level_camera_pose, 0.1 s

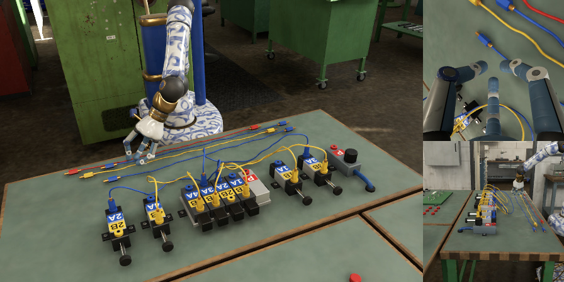R -265 629 919, -52 82 -25, 76 58 30, 22, tips 0 -19 147, 17 9 147, -17 9 147. Base. Camera 701, -2 53 85, 100 3 0
R434657480448582475576558530022t500500500i500500500m500500500 B500500500

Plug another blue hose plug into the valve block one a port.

R431660481438572470566569530022
